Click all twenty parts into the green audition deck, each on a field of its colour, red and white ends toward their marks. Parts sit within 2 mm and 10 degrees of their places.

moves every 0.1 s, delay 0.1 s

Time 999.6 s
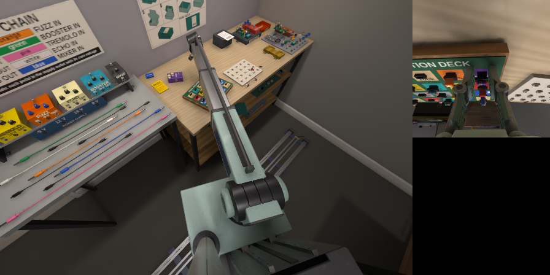C561 R498687487536590477555500584021e484634476

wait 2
R500501500499500500510
R500501499499501501506
R500500499
R502499498500500500500
R510493494
R517487490
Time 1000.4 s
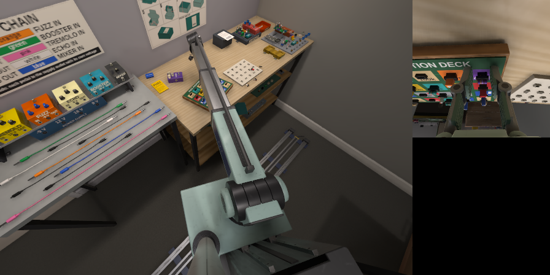C561 R499687487535590476555501584027e485634476

R516488490
R509494494
hold
hold
R500500500500500500473
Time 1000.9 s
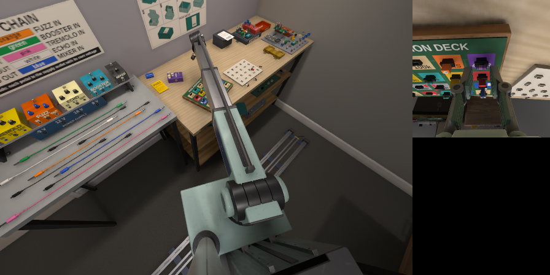C561 R503684484536590476555500584027e488631473

hold
hold
hold
hold
hold
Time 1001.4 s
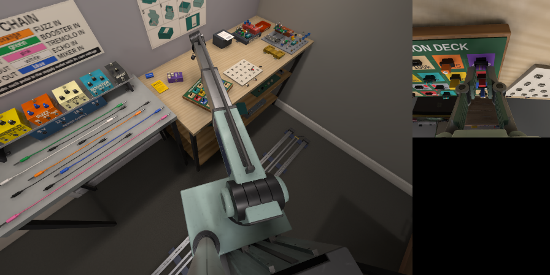C561 R503684484536590476555500584015e488631473

R500504500
R501510499
R501516499
R501521499
R501523498
R501523498
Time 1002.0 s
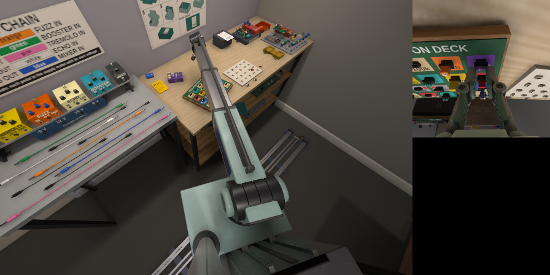C561 R503685485536591477555499584015e488633475

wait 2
R501517499
R500507499
R500501500
R500498500
R500497500
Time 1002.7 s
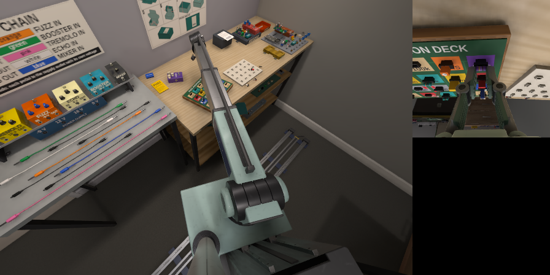C561 R503684484536590476555500584015e488632473

hold
hold
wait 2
R499497500
R499495500
hold
